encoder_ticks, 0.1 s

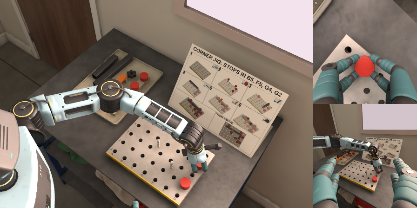R joints 21 36 7 126 -77 72 -117, 439 -130 321, 31 94 -15, 95 -32 -2, 112, tips 19 -66 131, 19 66 131, -19 66 131, -19 -66 131. L joints 86 19 -94 60 -99 73 -53, 638 118 50, 23 -2 -97, -11 -99 -1, 19, tips 19 17 131, 19 -18 130, -19 -17 130, -19 16 130. Torso joints 681. Base. Camera 382 -401 1192, 10 58 -81, 99 -16 0
2288,2462,2130,3480,1174,2867,718,112,19,-66,131,19,66,131,-19,66,131,-19,-66,131,3029,2266,978,2730,924,2877,1440,19,19,17,131,19,-18,130,-19,-17,130,-19,16,130,681,0,0,2048

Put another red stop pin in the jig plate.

2289,2462,2129,3479,1174,2867,717,112,19,-66,131,19,66,131,-19,66,131,-19,-66,131,3029,2266,978,2730,924,2876,1440,4,18,6,127,20,-1,123,-17,-1,123,-17,1,125,681,0,0,2048
